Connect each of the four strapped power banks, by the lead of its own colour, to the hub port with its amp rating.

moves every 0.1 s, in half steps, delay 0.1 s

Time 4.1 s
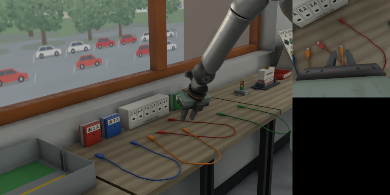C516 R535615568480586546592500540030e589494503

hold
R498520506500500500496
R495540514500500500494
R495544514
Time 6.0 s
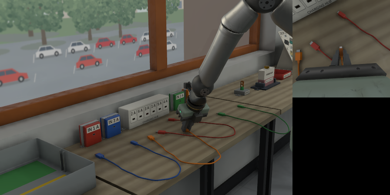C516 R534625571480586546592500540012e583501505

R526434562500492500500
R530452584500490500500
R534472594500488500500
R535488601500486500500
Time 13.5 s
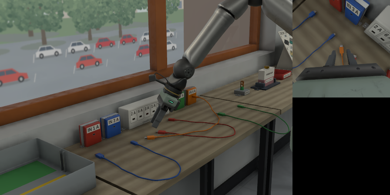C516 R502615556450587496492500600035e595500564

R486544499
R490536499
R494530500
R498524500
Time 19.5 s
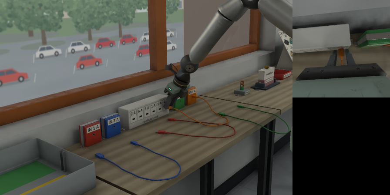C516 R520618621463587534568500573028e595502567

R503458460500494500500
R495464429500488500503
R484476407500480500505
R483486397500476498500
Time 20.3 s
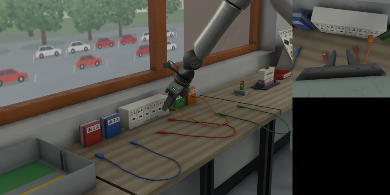C516 R516610586456587524547500588033e597491551

R484524413498480500503
R490520437498486500500
R495514462500492500500
R497508482
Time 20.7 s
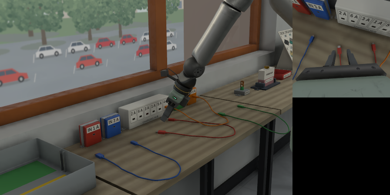C516 R513614569453587517535500594036e593491542

hold
hold
hold
hold
hold
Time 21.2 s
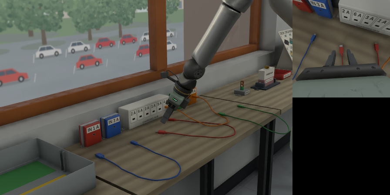C516 R513615568453587517534500594036e592492541

R492520501500498500495
R486540505500498500493
R486544505
R490536503
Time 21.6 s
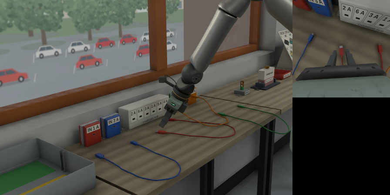C516 R511621568453587517533500594029e589495541

R496530502
R498524502
R500512500
R500504500
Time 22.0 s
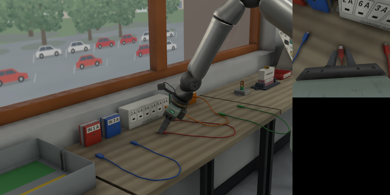C516 R510627569453587517533500594029e584500540

hold
R500500500500500500471
hold
hold
hold
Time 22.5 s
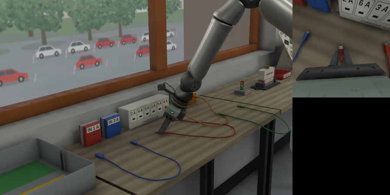C516 R510627569453587517533500594017e583500540

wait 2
R504478502500502500500
R507458511500506500500
R512448535500514500500
R512454561500524500500
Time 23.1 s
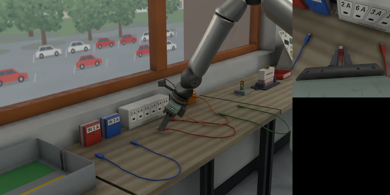C516 R511622570453587518535500594017e586497540

R511468577500530500500
R511482581500530500500
R511496581500532500500
R507502577500532500500
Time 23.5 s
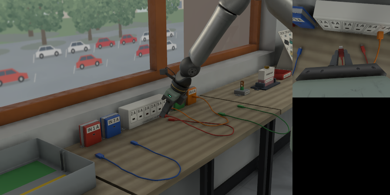C516 R513615585458587527554500584017e590494545

R498512560500522500500
R491520547502512500500
R486516533
R485508519
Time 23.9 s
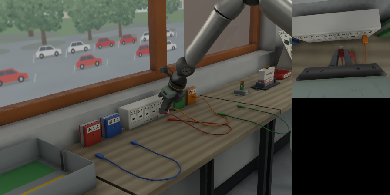C516 R513617599463587534568500574017e587499548

R489500511e503508520
Re505502514
R500498500
hold
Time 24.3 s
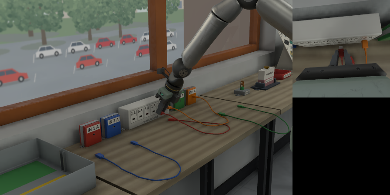C516 R511618602463586534568499573017e586502551

hold
hold
R491502507
R483502513
R483502515
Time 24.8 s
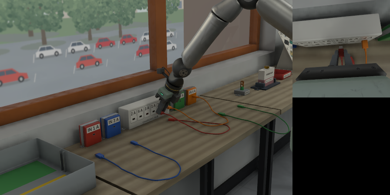C516 R510618603463586534568500573017e586502552

R485498513
R485500513
R483500515
R481500517500500502500
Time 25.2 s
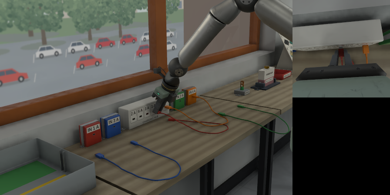C516 R507618605464587534568499573017e586504555

R481500517
R483500515
hold
R492500505
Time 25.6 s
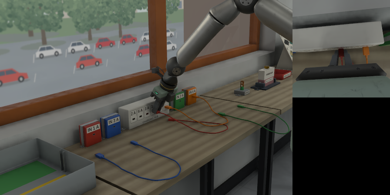C516 R506618606465588533568499573017e586506558

R500500498
R502500496
hold
hold
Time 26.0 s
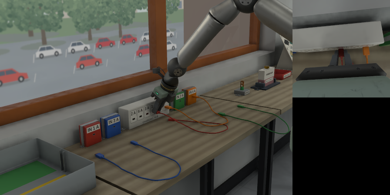C516 R506618606463586534568500573017e586505556

R500500500
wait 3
R500500500500500500511
hold
hold
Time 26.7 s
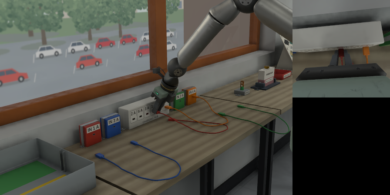C516 R506618606463587534568500573021e586505556

hold
R500492496
R501470482
R497456460
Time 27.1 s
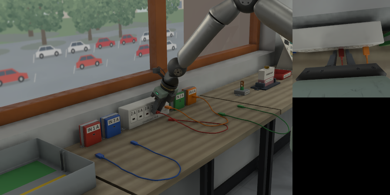C516 R506618606463587534568500573028e586504555

R483464431500502500500
R470478410500504500500
R465486399500506500500
R465494399500506498500
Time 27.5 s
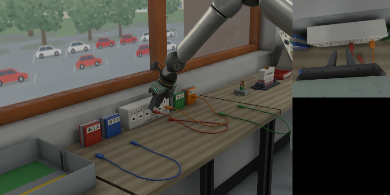C516 R503610592463586535569500572028e586499544

R463500397500506498500
R463502399500506500503
R465506399500504500500
R464512401500504500500
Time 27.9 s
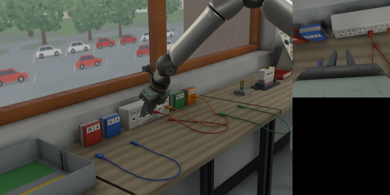C516 R495609569466587536572500569028e582500528

R466520404500506500500e479528447
R470522414
R478520438500502500500
R486514463
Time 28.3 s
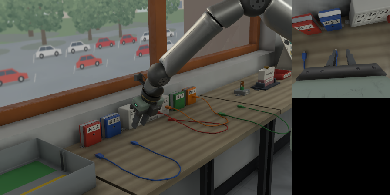C516 R487613548467587537575500566031e577506516

R493506484
hold
hold
R495522508500500500495
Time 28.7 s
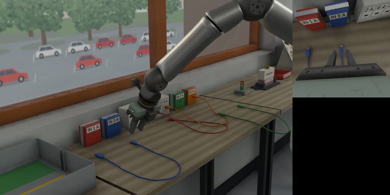C516 R486615543467587538575500566031e576509513

R491540511500500500493
R491544511
R493536508
R498532504
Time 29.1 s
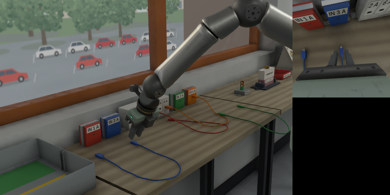C516 R484622545467587538575500566024e573513513

R498524502
R500512500
R500504500
hold
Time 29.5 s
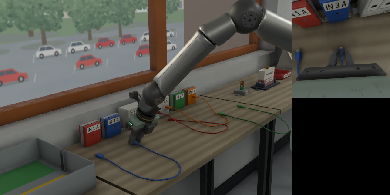C516 R484627545467587538575500566024e571517513

R500500500500500500476
hold
hold
hold
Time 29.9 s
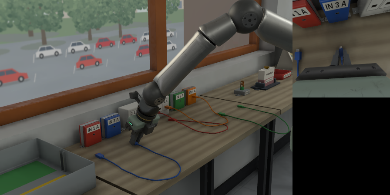C516 R484627545467587538575500566012e571517513

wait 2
R498476500
R493454508
R478452533500492500500
R458464555500484500500
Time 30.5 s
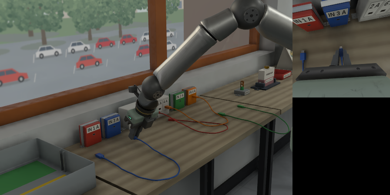C516 R482620546467587537574500567012e572514514

R454482561498486500500
R457500551500490502500
R468508536
R478506523
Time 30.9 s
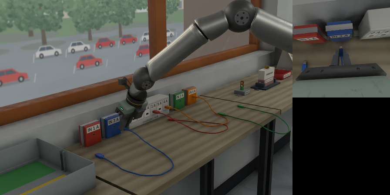C516 R473618559463587534568500573012e570518527

R489502509500500500500
hold
R500500500
hold
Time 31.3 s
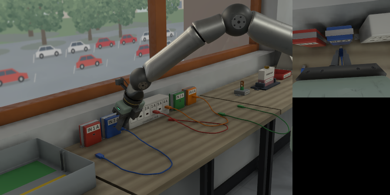C516 R471618561463586534568500573012e569521529

R498500502
R493500508
R487502513
R485502513
R487500511
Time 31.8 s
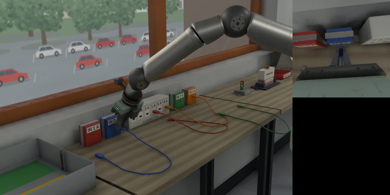C516 R469618562463587534568500573012e568523530

R487500511
R485500515
R481500517
R483500517
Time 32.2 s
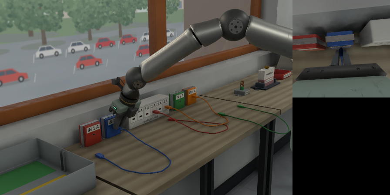C516 R467618564464587534568500573012e567525532

R483500517
R483500515
R491500507
R500500500
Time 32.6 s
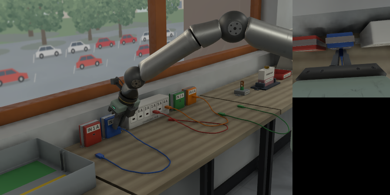C516 R467618564465588533568499573012e567526533

R502500498
hold
hold
R502500498500500500511
